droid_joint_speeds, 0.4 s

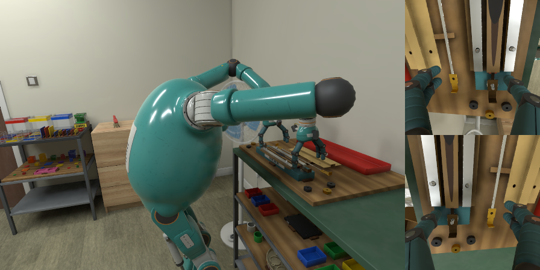R joints 97 73 -80 119 -93 76 -118, 453 -207 918, 13 1 -99, 99 10 13, 112, tips 0 -65 145, 12 64 147, -12 64 147. L joints 124 45 -105 108 -82 61 -104, 456 45 918, 13 -2 -99, -98 13 -13, 111, tips 0 65 145, 12 -63 146, -12 -64 146. Torso joints 449. Base. Camera -149 -908 1280, 24 93 -28, 96 -26 -4

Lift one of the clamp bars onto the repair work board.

[-0.01, -0.04, -0.01, -0.01, -0.04, -0.01, 0.04, 0.11, 0.000, 0.000, 0.000, 0.000, 0.000, 0.000, 0.000, 0.000, 0.000, 0.02, -0.06, -0.04, -0.03, 0.01, -0.05, 0.02, 0.11, 0.000, 0.000, 0.000, 0.000, 0.000, 0.000, 0.000, 0.000, 0.000, -0.002, 0.000, 0.000, 0.000]
